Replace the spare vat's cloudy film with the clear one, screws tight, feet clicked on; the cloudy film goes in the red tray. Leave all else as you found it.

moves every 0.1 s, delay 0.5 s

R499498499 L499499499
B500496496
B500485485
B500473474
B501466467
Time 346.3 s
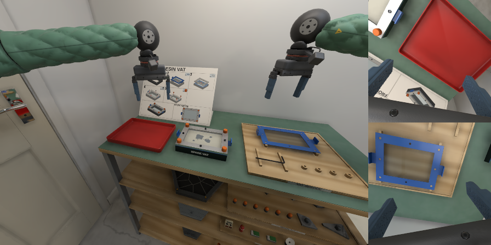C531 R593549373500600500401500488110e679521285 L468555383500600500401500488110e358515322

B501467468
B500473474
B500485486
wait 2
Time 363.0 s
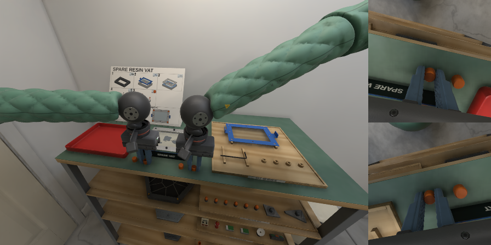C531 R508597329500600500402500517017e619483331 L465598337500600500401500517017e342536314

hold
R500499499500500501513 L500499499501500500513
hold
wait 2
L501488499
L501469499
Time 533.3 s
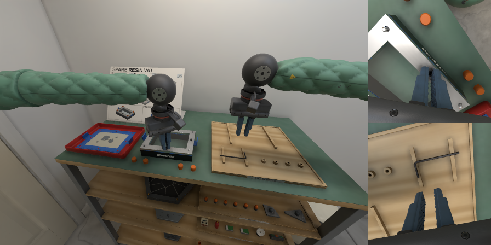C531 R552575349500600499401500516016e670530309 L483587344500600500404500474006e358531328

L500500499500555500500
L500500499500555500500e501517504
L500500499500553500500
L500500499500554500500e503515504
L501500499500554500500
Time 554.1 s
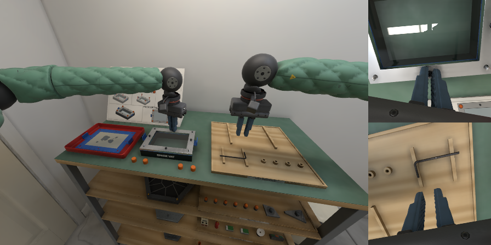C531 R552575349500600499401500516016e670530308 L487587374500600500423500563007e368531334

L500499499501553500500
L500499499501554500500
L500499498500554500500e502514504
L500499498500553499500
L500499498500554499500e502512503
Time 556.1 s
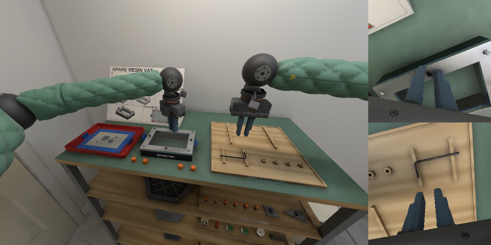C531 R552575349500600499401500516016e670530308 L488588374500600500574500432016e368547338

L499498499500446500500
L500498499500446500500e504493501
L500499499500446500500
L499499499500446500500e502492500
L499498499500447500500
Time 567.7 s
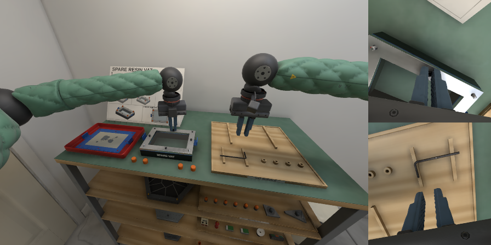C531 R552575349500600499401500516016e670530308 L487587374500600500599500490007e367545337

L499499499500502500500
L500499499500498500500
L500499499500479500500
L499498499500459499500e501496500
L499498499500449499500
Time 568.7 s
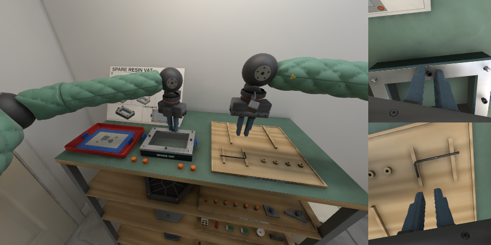C531 R552575349500600499401500516016e670530308 L487588374500600500596500471016e367546337

L500498499500447499500
L499498499500447499500e503493500
L499499499500447500500
L499498499500446500500e503491500
L499498499500447500500
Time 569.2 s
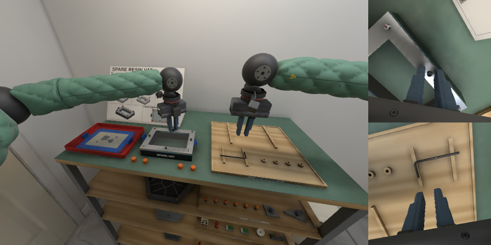C531 R552575349500600499401500516016e670530308 L488588374500600500574500567016e367541336

L499498499500447500500e503492500
L499499499500446499500
L500498499500447499500e502491499
L499498499500446500500
L499498499500446500500
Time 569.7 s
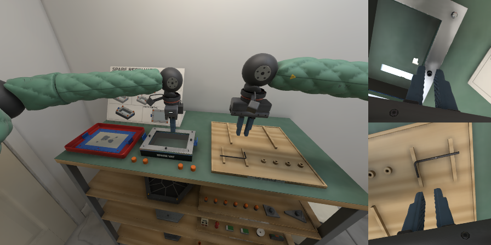C531 R552575349500600499401500516016e670530308 L487588375500600501482499598016e367535335

L500499498500446500500e504491500
L499499499500446500500
L499498499500447499500e504489499
L499499499500445499500
L499497499500446500500e505488499
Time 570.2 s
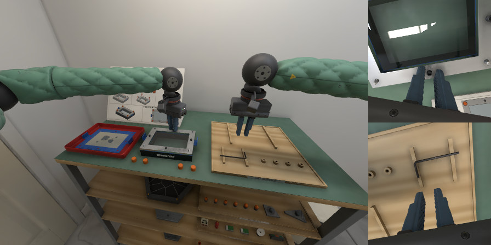C531 R552575349500600499401500516016e670530308 L487587375500600501407500537016e368529334

L499499499500445500500
L500498499500444500500e505487498
L499499498500446499484
L499498499501463500500
L499498499500486500500
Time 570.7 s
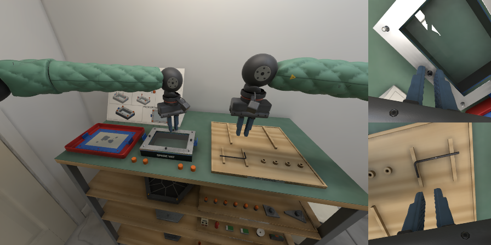C531 R552575349500600499401500516016e670530308 L487588375500600500421500439016e369521332

L500498499
hold
hold
L500498499501523500500e501508504
L500498499501547500500
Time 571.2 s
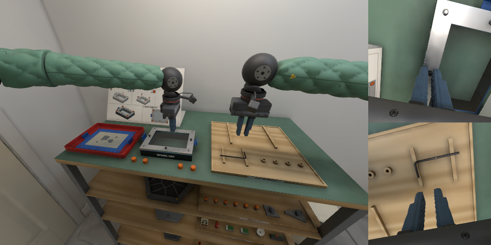C531 R552575349500600500401500516016e670530308 L487587375500600500485500401007e370515330

L500498499500556500500e498519507
L499498499500557500500
L499498499500556500500e500518507
L499498499500554500500
L499498498500554500500e501517506
L499498498500554500500
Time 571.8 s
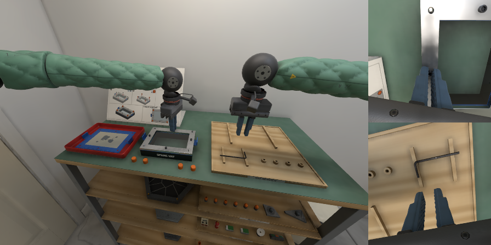C531 R552575349500600499401500516016e670530308 L487587374500600501443500418007e369519331

L499498499500553500500e501516505
L499498499500554500500
L499498499500554500500e502514505
L499498499500554500500
L499498499500554500500
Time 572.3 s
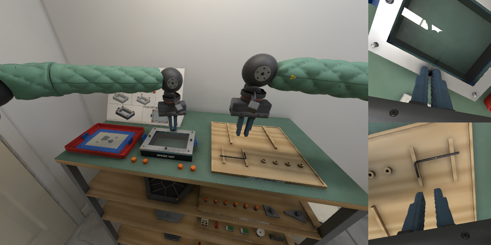C531 R552575349500600499401500516016e670530308 L487588374500600501400500507007e368528333

L499498499500553500500e503514505
L500498499501554500500
L500498499501555500500e502512504
L500498499501555500500
L500498499500553500500
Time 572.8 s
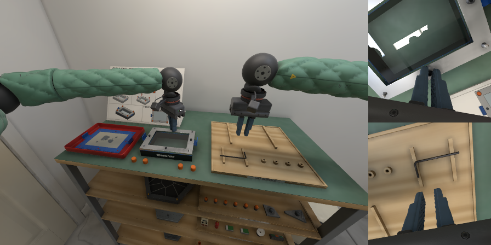C531 R552575349500600499401500516016e670530308 L487588374500600500454500589007e367535335

L500498499500553500500e502513504
L500498499500554500500
L500498499501554500500e502510503
L500498499501555499500
L499498499500554499500e503511503
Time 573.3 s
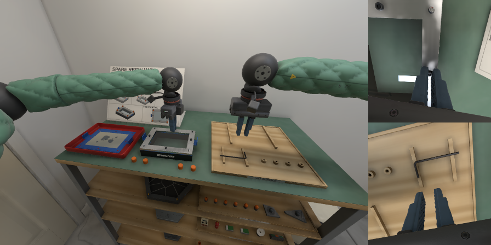C531 R552575349500600499401500516016e670530308 L488588374500600500552500586007e367541336

L499498499500553500500
L499498499500554500500
L499498498500551500510e503510503
L500499498500535500508
L500499499
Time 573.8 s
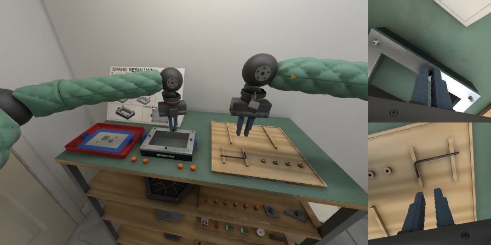C531 R552575349500600499401500516016e670530308 L488588374500600500600500501007e368545337

hold
L499499499500500499500
hold
hold
hold
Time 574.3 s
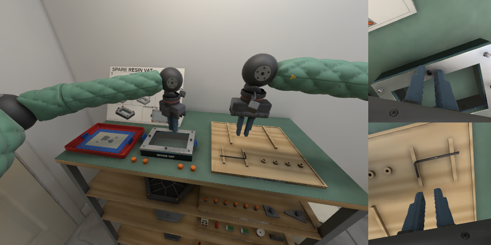C531 R552575349500600500401500516016e670530308 L488588374500600500570500428017e368548338

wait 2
R495499499500497500500 L499493499
R491499500500494500500 L499489499500498500500
R489499500501493500500 L498489498500485500500
R488500501501492500500 L497492498500470500500e500492499
R487500501500490500500 L495494497500460500500e497491497
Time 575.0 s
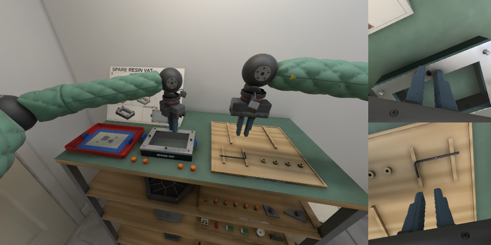C531 R552575349500600499401500516016e670530308 L488588374501600500570499428015e368549338

R486500501500489500500 L493494496500454500500e496491496
R485501501500489500500 L492495495500450500500
R484501501500488500500 L492495495500451500500
R483500502500487500500 L492496495500451500500e494493495
R482500502500487500500 L491497495500450500500e496491495
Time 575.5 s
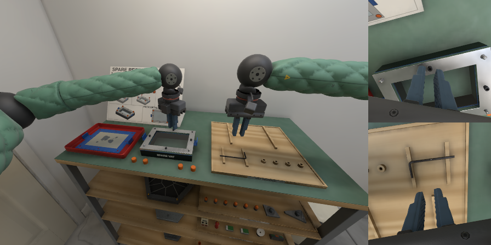C531 R547576350500600500400500503016e666529313 L487584374501600500588500453015e367544336

R482501501500486500500 L491498495500451500500e495493495
R482501501501486500500 L492497495500451500500e495493495
R482500502501487500500 L492498495500451500500e495493495
R482501502500487500500 L491498495500451500500e496493495
R482501501500486500500 L491497495500451500500e495491494
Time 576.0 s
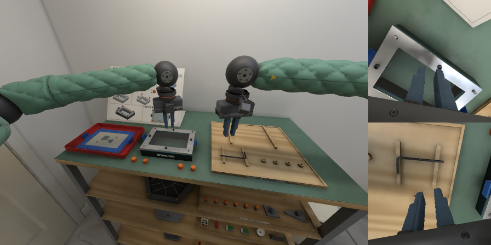C531 R539577351500600500402500480016e659527321 L483582372500600500590499543015e363539333

R482501501500486500500 L491498495500450500500e495492494
R482500502500487500500e484498515 L492498495500451500500e495493495
R482500502500487500500 L492498495500450499500e495493494
R483500501500487500500 L491498495500451499500e494493493
R485501501500488500500 L491498495500452500500e494492493
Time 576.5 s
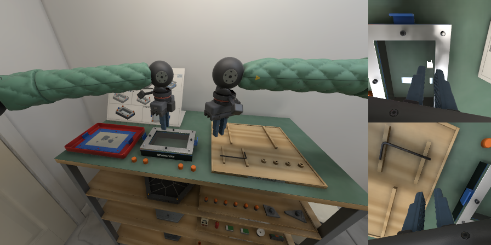C531 R529578353500600500411500455016e652525330 L479582370500600501519499598015e359532328

R485501501500488500500 L492498495500450500500e496492494
R486500501501489500500 L492498495500450500500e496492494
R486500501501490500500 L491499495500450500500e495492493
R488500501500491501500 L492498495500451499500e496492493
R489500501500492501500 L492498495500451499500e496492493
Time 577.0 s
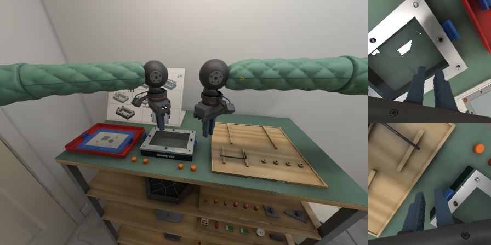C531 R520579354500600500424500434016e644524337 L474582368500600500433500574015e356527324

R489500501500492500500 L492498495500451500500e496491493
R490500500500493500500 L491498495500451500500e497491493
R491500500500493500500 L491498495500451500500e496490492
R492500500500494500500 L492498495500451500500e497491493
R493500500500495500500 L493498495500452500500e497491493
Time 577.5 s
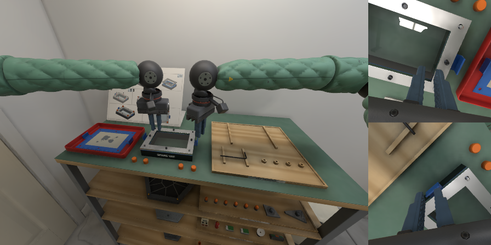C531 R514580355500600500439500421016e638524341 L470581366500600500401500488015e353520319

R494499500500495500500 L493498496500458500500e498493494
R495499499500496500500 L495498497500468500500e499494496
R497499499 L498498497500483500500
L499498498500494500500
hold
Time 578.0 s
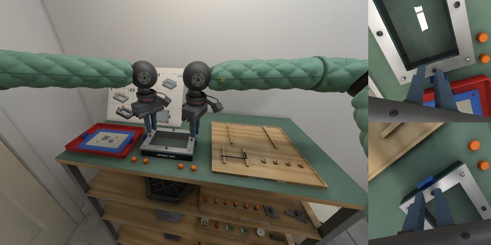C531 R509581356500600500449500414016e633524345 L466581364500600500449500414015e351513313

hold
L500499499
hold
hold
R501499499 L501499499
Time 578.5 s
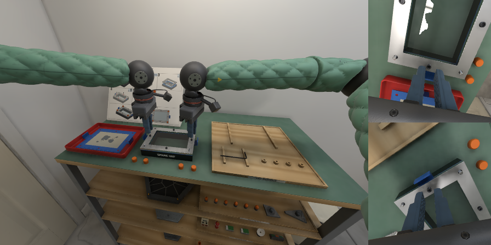C531 R507581356500600500453500412016e632524346 L464581363500600500487500401015e350510311

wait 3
R499506499 L499506499
R499513500501500500500 L499513499
R499513500 L500513500
R500508499500500500484 L500509500501500500485
R500504498
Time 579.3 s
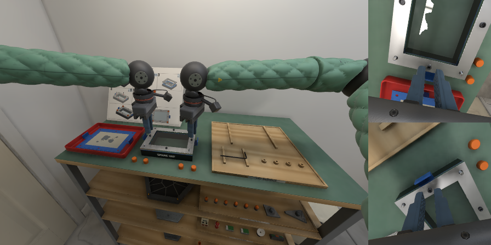C531 R507581356500600500453500412016e632524346 L464581363500600500486500401015e350510311

L500500498
hold
R500498499500503500500 L500498499500503500500
R500498499500523500500e498495500 L500498499500523500500
R500499499500545500500 L500499499500544500500
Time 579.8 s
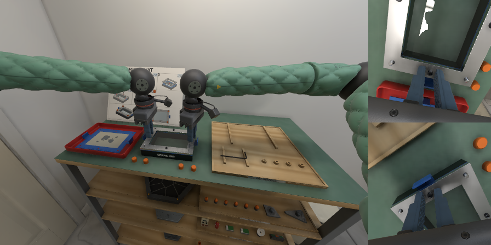C531 R507587356500600500453500412010e632527347 L464587363500600501486500401007e350513312

R500499499500554500500e497490498 L500499499500554500500e498517507
R500499499500553500500 L500499499499554500500
R500499499501555500500e496489498 L500499498500554500500e499517506
R500499499500553499500 L500499499500553500500
R500499499500553500500e496490498 L500499498500553501500e500516507
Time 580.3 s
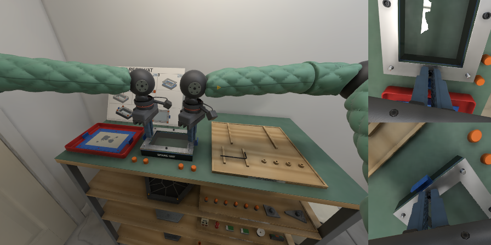C531 R507587356500600500426500433007e632525346 L464587363500600501454501411007e349517313

R500499499500555500500 L500499499500554501500
R500499499501553500500e496489498 L500499499500553500500e500514506
R500499499501554500500 L500499499499554500500
R500499499500554500500e495487497 L500499499500555500500e501514505
R500499499500553500500 L500499499500554500500
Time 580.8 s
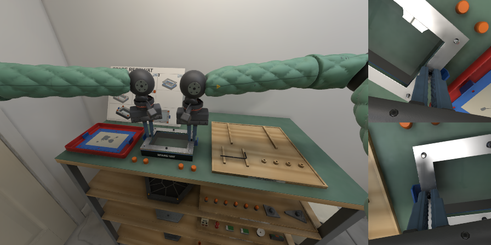C531 R507587356500600500404500528007e631518344 L464587363500600501400500493007e348524315

R500499499500553500500e494487497 L499499499500553501500
R500499499500553500500 L499499499500553500500
R500499499500555499500e493486497 L499499499501554500500e499513505
R500499499500554499500 L499499499501554500500
R500499499501554499500e493485496 L499499499500554501500e501511506
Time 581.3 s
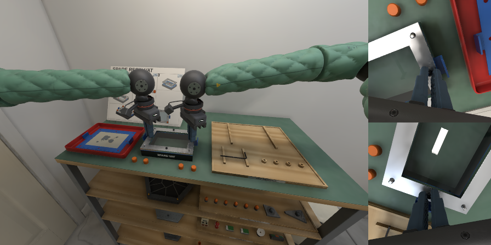C531 R507587356500600500474500597007e630510341 L464587363500600500443500582007e347530317

R501499499501554500500e492483495 L500500499500554501500
R501499499500555500500 L500500500501555500500
R501500499500554499500e490483496 L500500500500554500500e501513504
R500500499500553499500 L499500500500553500500
R500500499500554500500e488481494 L499500500501554500500e501512503
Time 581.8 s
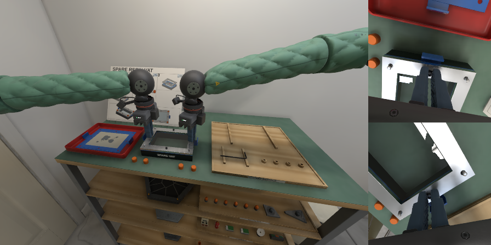C531 R507587356500600500568500573007e628501338 L464587363500600500538500592007e346536318

R500500499500554500500 L500500500501554500500
R501500499500553499500 L500500500501553500500e503511504
R501500499500553499500 L500500500500553500500
R501500499500553499510e483478492 L500500500500553500510e502511503
R501500499500535499509 L500500500501536500509
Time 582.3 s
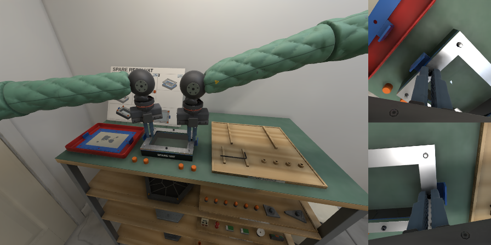C531 R507587357499600500598501479007e624490333 L464587363500600500599500515007e346542320

R500500499500513499500
R500499499500503500500
R501498499500499500500 L501498498500499500500
R501498498500481500500 L501498498500482500500
R500498498500460500500 L501498499500460500500e502495501
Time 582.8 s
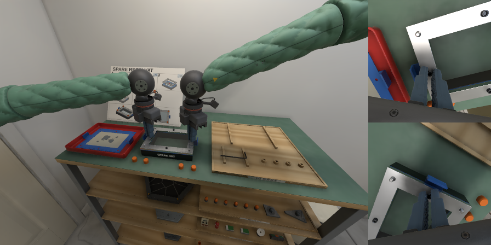C531 R507587357500600500545500410015e618479328 L464587363500600500573500431016e347546321

R500499499500449500500 L501499500500449500500
R501499500500446500500e509526515 L500499499500446500500
R500500500500447500500 L500499499500447500500e502493500
R500499499500446501500 L500498498500446500500
R500499498500446501500e506525513 L500498498500446500500
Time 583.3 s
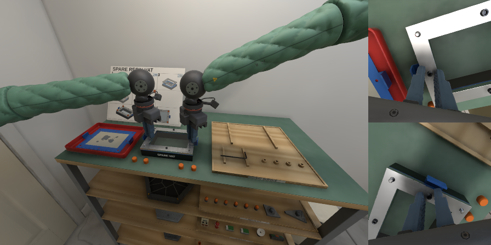C531 R507587356500600500566500425016e620482330 L464587363500600500588500453016e347544320

R500499499500447500500 L501499499500447500500
R500498499500446500500e504522511 L500499500500446500500e502492500
R500499499500446500500 L500499499500446500500
R500499499500447500500e503520510 L500497499500447500500e501492499
R500499499500446500500 L500499499500446500500
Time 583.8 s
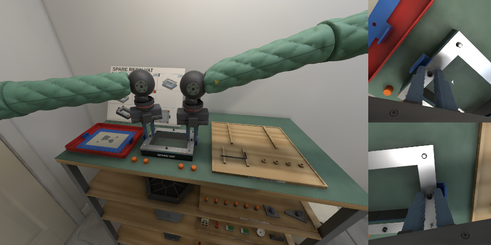C531 R507587356500600500598500517016e626495335 L464588363500600500586500550016e346540319

R500499499500447500500e503519509 L500498499500447500500e502492500
R500500499500447500500 L500499499500447500500
R500499499500446500500e502519509 L500498499500446500500e502492500
R500499499500447500500 L500499499500447500500
R500499499500447500500e501517508 L500498499501447500500e502491499
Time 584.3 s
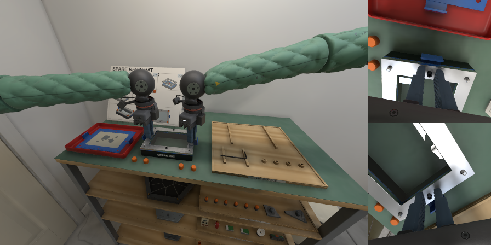C531 R507587356500600500536500593016e629505339 L464587363500600500502500600016e347534318

R500499499499447500500 L500499499501446500500
R500498499499447500500e500516507 L500498499500447499500e503491499
R500499499500446500500 L500499499500447499500
R499498499500447500500e500516506 L500498499500447500500e503490500
R500499499500447500500 L500499499500447500500
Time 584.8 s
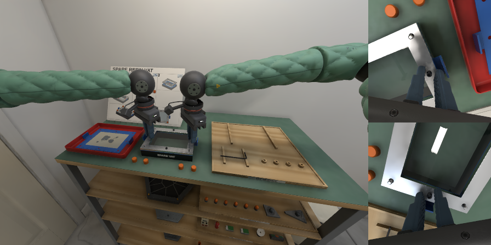C531 R507588356500600501439500580016e631514342 L464588363500600500416499554016e347528316

R500499499500447500500e499515506 L500498499500446500500e504490499
R500499498500446500500 L500499499500446499500
R499498498500446500500e499514506 L500498499500446499500e504489499
R499499499500447500500 L500499499500446500500
R500499499500457500484e497512505 L500498499500458500484
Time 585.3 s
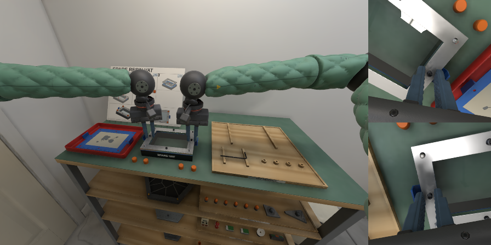C531 R507587357500600500400500491016e632521345 L464587363500600500410500457016e348521315

R500500499500480500500 L500499499500481500500
hold
hold
hold
hold
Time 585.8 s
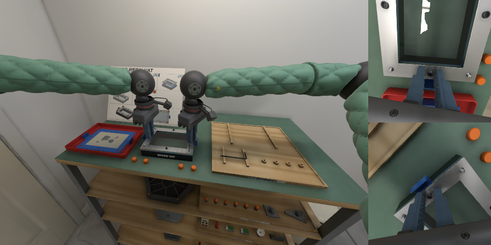C531 R507587356500600500450500413016e632527347 L464588363500600500483500402014e350515313

hold
hold
hold
hold
hold
L500497499
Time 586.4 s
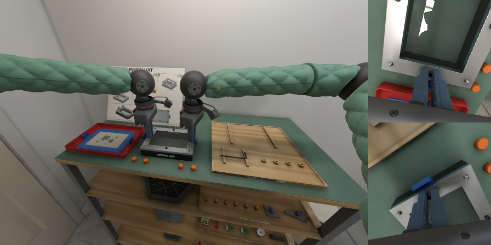C531 R507587356500600500453500412007e632527347 L464588363500600500487500401007e350514313

hold
hold
R500498499500524500500 L500497499501523500500
R500499499500547500500e498492499 L499497499501547500500e498514505
R500499499501554500500 L499498499500554500500
R500499499501554500500e497490498 L499497499500554500500e499516506
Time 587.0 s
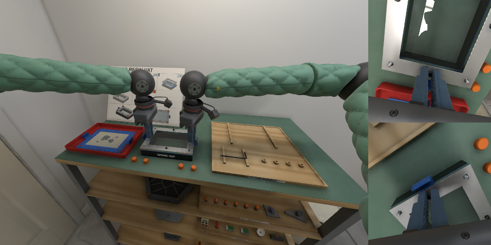C531 R507587356500600500453500412007e632527347 L464588363500600500487500401007e350514313

R500499499500553500500 L500498499500553500500
R500499499500553500500e496490499 L500498499500553501500e500515506
R500499499500553500500 L500498499500553501500
R501498499500553500500e497489498 L500498499500553500500e500514505
R501498499500553500500 L500497499500553500500
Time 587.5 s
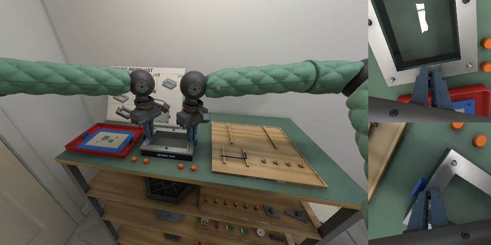C531 R507587356500600501409500459007e632523345 L464588363500600500429500430007e348520314

R501499499500553500500e496487497 L500498499500553500500
R501499499500554500500 L500498499500554500500
R501499499500554499500 L500498499501554500500e502512505
R501498499500554499500 L500498499501554501500
R501498499500554500500e494485496 L500498499500554501500
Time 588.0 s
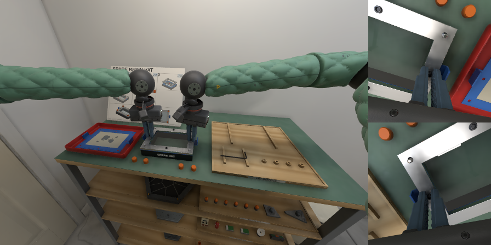C531 R507587356500600500417500556007e631516343 L464588363500600500403500524007e347527316

R501499499500554500500 L500498499500554501500
R501499499500553499500 L500498499500553500500e500513504
R501499498500553499500 L500498499500553500500
R501499498501554499500e492484496 L500498499500554500500e501511503
R501499498500553499500 L500498499500553500500
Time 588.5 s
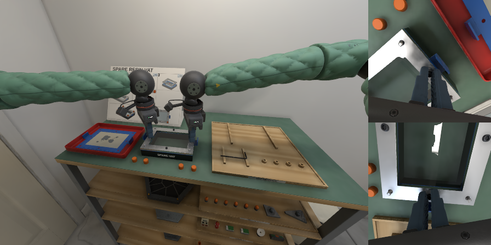C531 R507587356500600500504500600007e629507340 L464588363500600501470499595007e347533318

R501499498500554500500e490482495 L500498499501553500500e501511504
R500499499500553500500 L500498499501553500500
R500499499500553499500 L500498499500554500500
R500499499500553499500e487481494 L500498499500553501500e502510504
R500498499500553500500 L500498499500553500500
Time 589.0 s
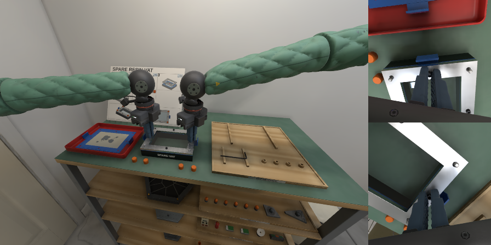C531 R507587356500600500587500549007e627498336 L464588363500600500565500576007e346539319

R500499499500554500500e485479493 L500498499500554500500e501510503
R500499499500552500510 L500498499500552500510
R500498499500535499509 L500498499500535500509
R500498499500513499500 L500498499500513500500
L500498499
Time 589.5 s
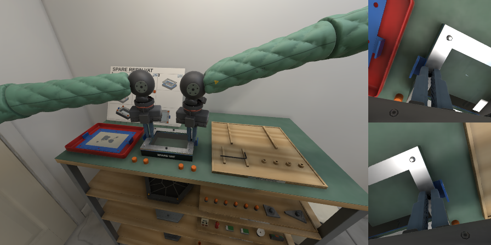C531 R507587356500600500587500451007e622486331 L464588363500600500599500485007e346544320

R501499499501498500500 L500498499500499500500
R501499499500482500500 L501498499500482500500
R500498499500461500500e508521513 L501499499500460500500e501494500
R500499499500449500500 L501499499500449500500
R501499499500446500500e509526515 L500498499500447500500
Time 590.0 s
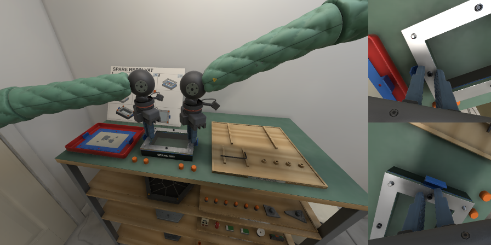C531 R507587356500600500542500409016e618479328 L464588363500600500571500430017e347546321

R501499499500446500500 L500498499500447500500
R500499499500447500500e507525513 L500499499500446500500e501493500
R500499499500447500500 L500499498500447500500
R500498499500447500500e505523512 L500498499500447500500e501492500
R500499499500447500500 L500499499500447500500
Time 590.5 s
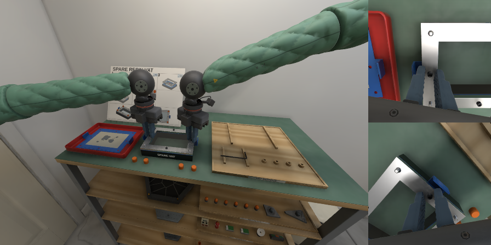C531 R507587356500600500586500449016e623488332 L464587363500600500598500482016e346543320

R499499499500446500500e504521511 L500498499500445500500
R500499499499446500500 L500498499500446500500e502493500
R500499499499446500500 L500498499500447500500
R500499499500447500500e503520509 L500498499500447500500e502492500
R500499499500447500500 L500499499500447500500
